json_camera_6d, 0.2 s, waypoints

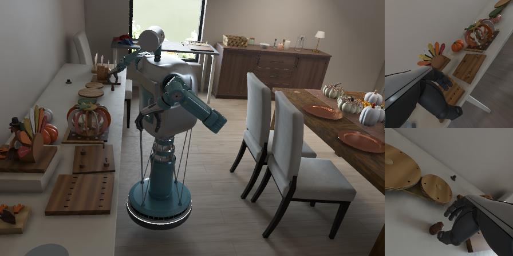R -654 -373 2540, -11 89 43, -93 -24 27, 38, tips 15 21 124, 24 73 125, 6 74 125. L -194 3 1384, -11 89 43, 99 14 -2, 52, tips 15 -13 124, 24 -80 126, 7 -80 126. Base. Camera 907, 11 -89 -43
{"right": {"position": [-0.654, -0.373, 2.540], "rotation": [-0.342, 0.377, -0.861, -0.934, -0.240, 0.266], "gripper": 0.038, "thumb": [0.015, 0.021, 0.124], "index": [0.024, 0.073, 0.125], "middle": [0.006, 0.074, 0.125]}, "left": {"position": [-0.194, 0.003, 1.384], "rotation": [0.080, -0.427, 0.901, 0.991, 0.135, -0.023], "gripper": 0.052, "thumb": [0.015, -0.013, 0.124], "index": [0.024, -0.080, 0.126], "middle": [0.007, -0.080, 0.126]}, "base": [0.000, 0.000, 0.000]}

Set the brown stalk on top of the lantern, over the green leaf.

{"right": {"position": [-0.655, -0.365, 2.543], "rotation": [-0.342, 0.376, -0.861, -0.934, -0.240, 0.266], "gripper": 0.038, "thumb": [0.015, 0.021, 0.124], "index": [0.024, 0.073, 0.125], "middle": [0.006, 0.074, 0.125]}, "left": {"position": [-0.194, 0.003, 1.384], "rotation": [0.080, -0.427, 0.901, 0.991, 0.135, -0.025], "gripper": 0.053, "thumb": [0.015, -0.013, 0.124], "index": [0.024, -0.080, 0.126], "middle": [0.007, -0.080, 0.126]}, "base": [0.000, 0.000, 0.000]}
